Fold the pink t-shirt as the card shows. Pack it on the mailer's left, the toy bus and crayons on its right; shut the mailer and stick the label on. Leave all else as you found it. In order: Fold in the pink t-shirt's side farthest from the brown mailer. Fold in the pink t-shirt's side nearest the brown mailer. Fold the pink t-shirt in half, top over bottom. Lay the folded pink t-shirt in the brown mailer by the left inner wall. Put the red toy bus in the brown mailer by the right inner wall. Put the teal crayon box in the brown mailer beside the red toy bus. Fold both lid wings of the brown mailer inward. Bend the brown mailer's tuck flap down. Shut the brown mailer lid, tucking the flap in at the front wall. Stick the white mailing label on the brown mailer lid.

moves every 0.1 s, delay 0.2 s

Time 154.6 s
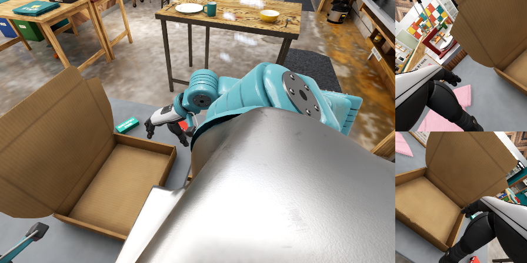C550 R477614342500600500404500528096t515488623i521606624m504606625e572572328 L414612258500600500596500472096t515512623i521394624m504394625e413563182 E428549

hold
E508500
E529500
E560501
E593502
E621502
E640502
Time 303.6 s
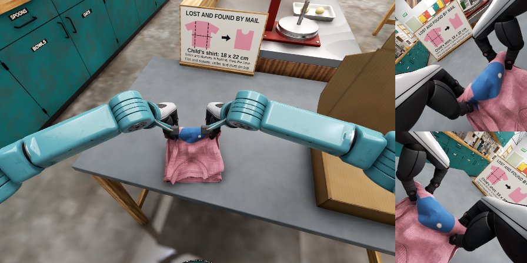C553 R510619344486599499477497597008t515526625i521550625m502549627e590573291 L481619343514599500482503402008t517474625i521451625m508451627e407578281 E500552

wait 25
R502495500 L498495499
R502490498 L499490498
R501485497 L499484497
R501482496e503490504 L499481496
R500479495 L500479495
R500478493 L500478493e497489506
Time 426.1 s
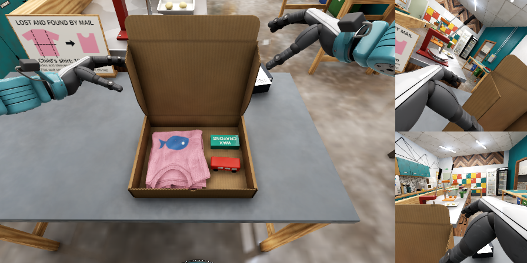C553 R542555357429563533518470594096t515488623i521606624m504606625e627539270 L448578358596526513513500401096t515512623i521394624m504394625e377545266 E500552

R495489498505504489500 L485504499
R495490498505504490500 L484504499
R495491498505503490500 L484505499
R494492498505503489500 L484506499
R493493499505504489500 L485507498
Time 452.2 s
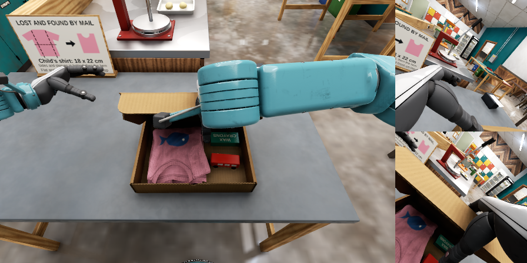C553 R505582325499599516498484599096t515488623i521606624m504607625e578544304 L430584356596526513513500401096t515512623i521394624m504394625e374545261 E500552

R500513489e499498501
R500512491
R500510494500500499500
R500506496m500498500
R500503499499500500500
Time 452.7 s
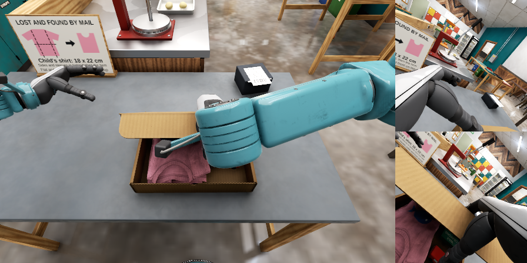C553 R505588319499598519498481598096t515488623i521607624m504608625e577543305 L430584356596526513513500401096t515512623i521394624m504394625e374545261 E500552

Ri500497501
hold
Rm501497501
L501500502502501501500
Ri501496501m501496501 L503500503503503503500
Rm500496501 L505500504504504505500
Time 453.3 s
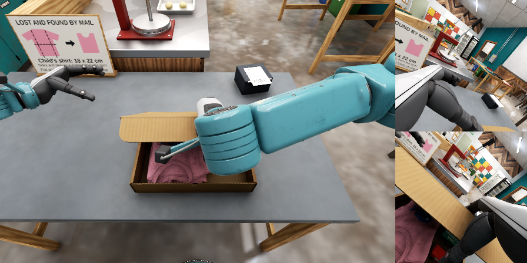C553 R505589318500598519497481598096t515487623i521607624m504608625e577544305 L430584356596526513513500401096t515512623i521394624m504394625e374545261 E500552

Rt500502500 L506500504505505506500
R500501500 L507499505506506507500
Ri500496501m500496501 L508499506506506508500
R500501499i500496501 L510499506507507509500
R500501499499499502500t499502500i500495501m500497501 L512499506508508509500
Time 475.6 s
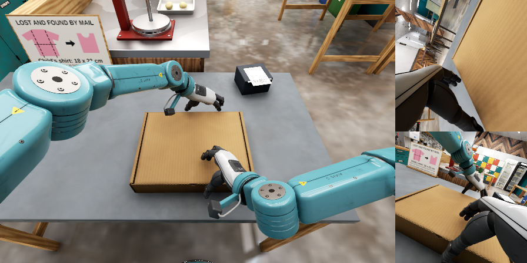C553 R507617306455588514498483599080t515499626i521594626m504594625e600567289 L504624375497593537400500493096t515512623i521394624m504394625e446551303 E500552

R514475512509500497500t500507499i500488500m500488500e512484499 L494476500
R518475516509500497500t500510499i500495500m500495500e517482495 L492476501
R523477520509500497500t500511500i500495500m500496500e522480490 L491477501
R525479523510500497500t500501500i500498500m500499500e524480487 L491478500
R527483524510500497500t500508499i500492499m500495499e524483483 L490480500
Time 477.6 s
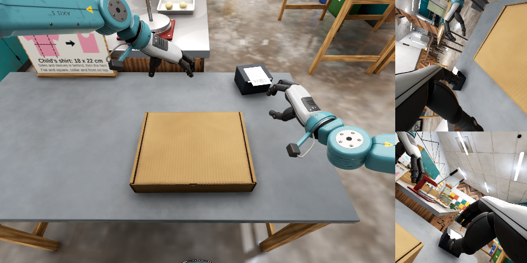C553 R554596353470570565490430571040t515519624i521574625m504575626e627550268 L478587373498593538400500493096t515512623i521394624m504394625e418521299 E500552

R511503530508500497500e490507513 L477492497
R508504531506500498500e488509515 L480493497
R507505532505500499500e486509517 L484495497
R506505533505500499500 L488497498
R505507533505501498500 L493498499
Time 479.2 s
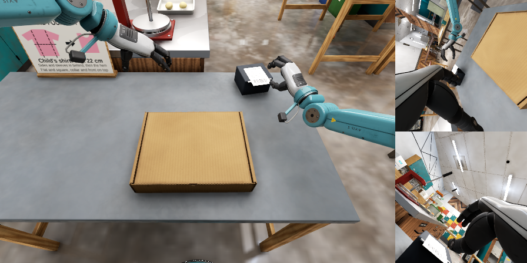C553 R564602394474554580483416551040t515519624i521574625m504575626e607562287 L463581370498593537400500493096t515512623i521394624m504394625e406519293 E500552

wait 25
R500502500 L500502500
R500509501e502519495 L500509501e500507502
R499519501e504537491 L500519501499500501500e498517504
R501528500e504545491 L500527501e495526505
R500528501500500501500e502542493 L500527501e493527504
R500526500e501539494 L500525500e492526504
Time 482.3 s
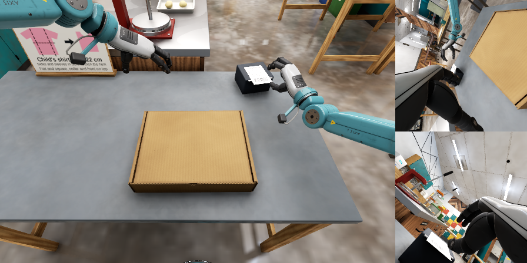C553 R564603392474554580483416551040t515519624i521574625m504575626e607566284 L463582369497593537400500493096t515512623i521394624m504394625e406519293 E500552

R500521500e502535495 L500521500e493524503
R500516500e504532494 L500517500e492521502
R500509499e505527494 L500509499e492517501
R500501499501500500500e503516495 L500502499501500500500
Re500505498 L500498499
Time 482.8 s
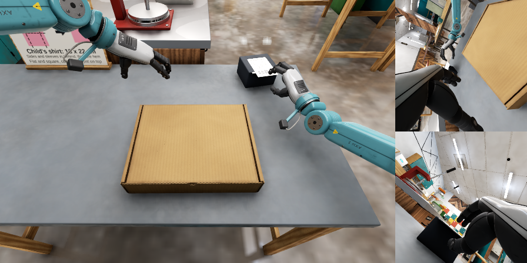C553 R564604388473554580484416552040t515519624i521574625m504575626e609574276 L463583364497593537400499493096t515512623i521394624m504394625e403520290 E500552

hold
hold
hold
hold
R499500502500501500500
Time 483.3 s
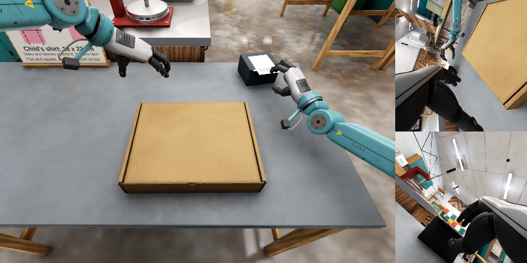C553 R564601386473553580484415551040t515519624i521574625m504575626e609576273 L463580363497593538400499493096t515512623i521394624m504394625e401520289 E500552

R498500504499502499500
R498501507499504499500
R498500508499504500500
R497501509499504500500
R497500510499504499500
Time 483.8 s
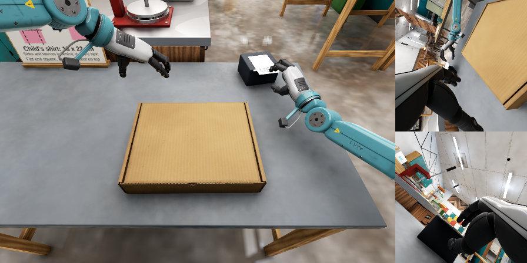C553 R564601388476554581485416552040t515519624i521574625m504575626e608577274 L463581363497593537400499493096t515512623i521394624m504394625e401520289 E500552

R497500510499504499500
R498500510499504499500
R498500510
R497500510
R498501511
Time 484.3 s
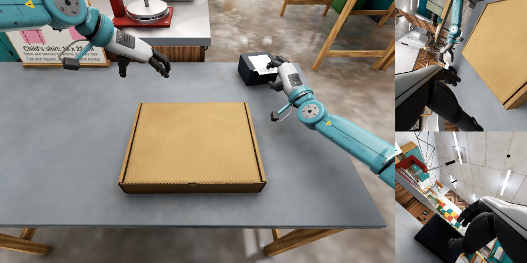C553 R563601393483556581488417555040t515519624i521574625m504575626e603579277 L463581363497593537400499493096t515512623i521394624m504394625e401520289 E500552

R498501511
R498500510
R498501508
hold
R500500502
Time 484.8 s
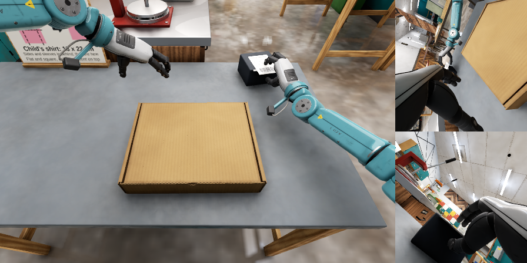C553 R561602399483556581488417555040t515519624i521574625m504575626e598578281 L463581363497593537400499493096t515512623i521394624m504394625e401520289 E500552

hold
R500500500
hold
hold
hold
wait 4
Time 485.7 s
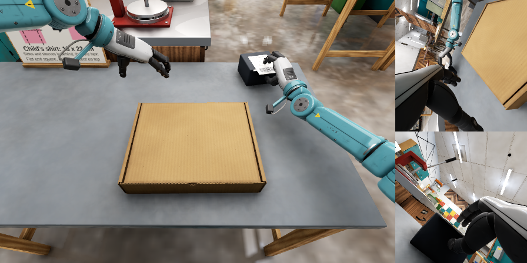C553 R561602400483556581488417555040t515519624i521574625m504575626e596578282 L463581363497593537400499493096t515512623i521394624m504394625e401520289 E500552

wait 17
Rm500499499
R500499500t500505500i500496500m500494499
R500498500m500495500
Ri500496500m500496500
Rt500504500i500496500m500496500
Ri500496500m500495500
Rt500503500i500496500
Rt500503500i500496500m500496500
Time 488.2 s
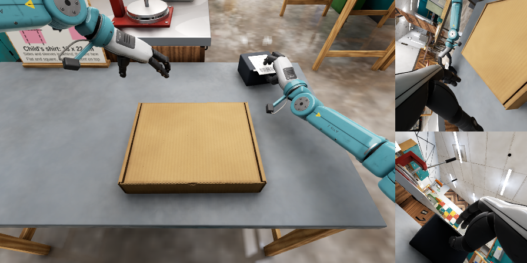C553 R561601400483556581488417555028t515525624i521568625m504568625e597578282 L463581363497593537400499493096t515512623i521394624m504394625e401520289 E500552

Rt500504500i500496500m500495500
Rt500504500i500496500
Rt500504500i500495500m500495500
Rt500504500i500495500m500495500
Rt500504500i500495500m500495500
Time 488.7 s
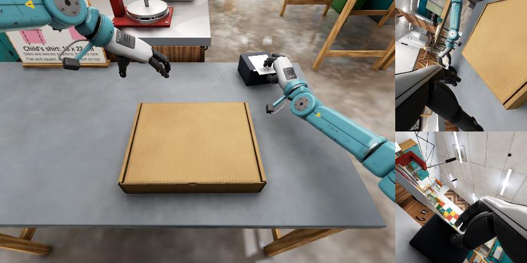C553 R561601400483556581488417555017t515530624i521562625m504561625e597578282 L463581363497593537400499493096t515512623i521394624m504394625e401520289 E500552

Rt500504500i500495500m500495500
Rt500504500i500495500m500495500
Rt499504500i500495500m500499500
Rt500504500i500495500m500500499
Ri500499499
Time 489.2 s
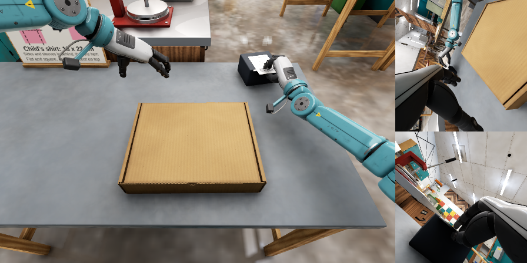C553 R561601400483556581488417555005t516535624i521555626m504555626e597578282 L463581363497593538400499493096t515512623i521394624m504394625e401520289 E500552

Rt500504499i499496498m500496499
Rt501508497i499493497m500495499
Rt501511496i499490496m501494498
Rt501509497
hold
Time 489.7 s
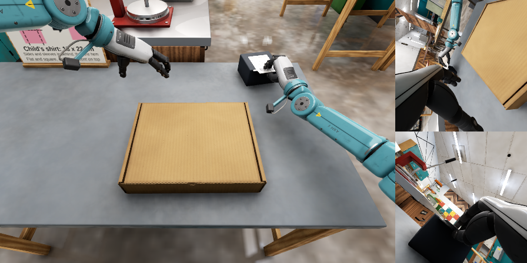C553 R561601400483556581488417554000t515539624i521554625m504554626e597578282 L463581363497593538400499493096t515512623i521394624m504394625e401520289 E500552

Rm500495498
Rt501510496i499490496m500494497
R500502500t501511496
R500501500
R500500500m500494497
R500499500
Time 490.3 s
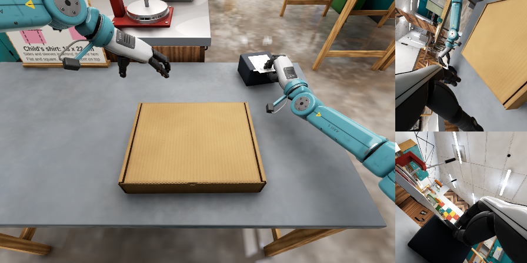C553 R561600400483556581488417554000t515540623i521553625m504554625e597578282 L463581363497593537400499493096t515512623i521394624m504394625e401520289 E500552

R500497500
R500495500
R500494500
R500493499
R500493499
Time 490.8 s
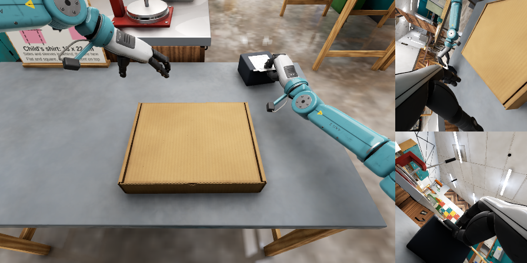C553 R561599400483556581488417555000t515540623i521551625m504552624e597578282 L463581363497593537400499493096t515512623i521394624m504394625e401520288 E500552

R500494500
R500494501
R500494500
R500494500
R500494500
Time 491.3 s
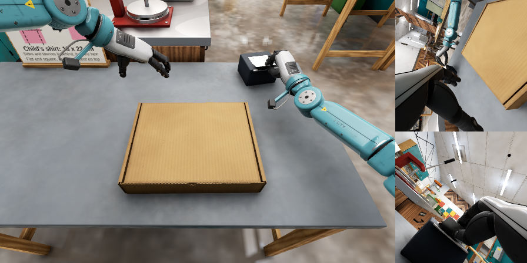C553 R561596400483556581488417555000t515540623i521551624m504551624e598577282 L463581363497593537400499493096t515512623i521394624m504394625e401520289 E500552

R500496500
hold
hold
hold
hold
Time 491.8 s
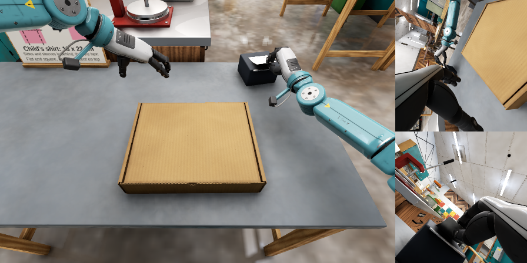C553 R561594400483556581488417555000t515540623i521551624m504551624e599576282 L463581363497593537400499493096t515512623i521394624m504394625e401520289 E500552

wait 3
R500498500
R500496500
R500494500
R500494500
R500494499
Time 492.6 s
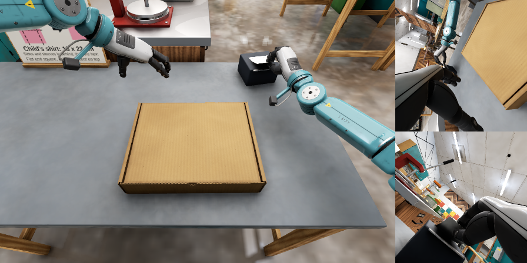C553 R561593400483556581488417555000t515540623i521551624m504551624e600576282 L463581363497593537400499493096t515512623i521394624m504394625e401520289 E500552

R500495499
R500494500
R500494500
R500494500
R501494499
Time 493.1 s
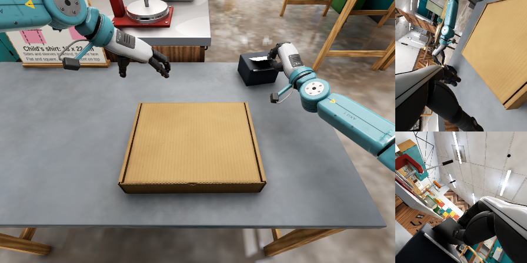C553 R561590400483556581488417555000t515540623i521551624m504551624e601574282 L463581363497593537400499493096t515512623i521394624m504394625e401520289 E500552

R501494499
R500494499
R499494500
R500494500
R500494499
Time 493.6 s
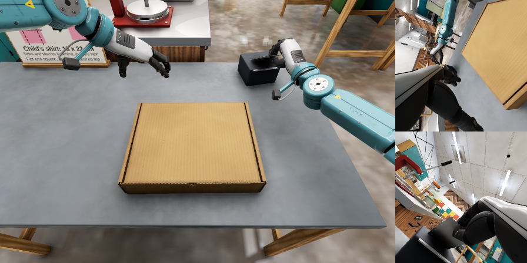C553 R561587399483556581488417555000t515540623i521551624m504551624e603571282 L463581363497593537400499493096t515512623i521394624m504394625e401520289 E500552

R501495498
R500495498
R500494499
R500494499
R501494498
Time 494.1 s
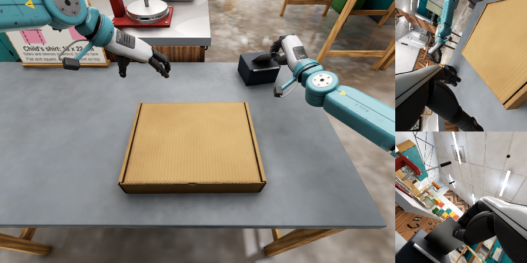C553 R561584399483556581488417555000t515540623i521551624m504551624e605569282 L463581363497593537400499493096t515512623i521394624m504394625e401520289 E500552

R501495498
R500495498
R500495497
R500494497
R501494498
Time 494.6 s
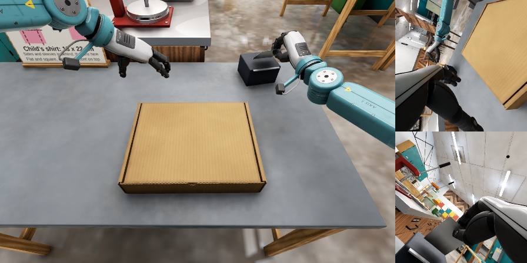C553 R562581398483556581488417555000t515540623i521551624m504551624e607567282 L463581363497593537400499493096t515512623i521394624m504394625e401520289 E500552

R501495498
R501495497
R500495497
R500495497
R501495497
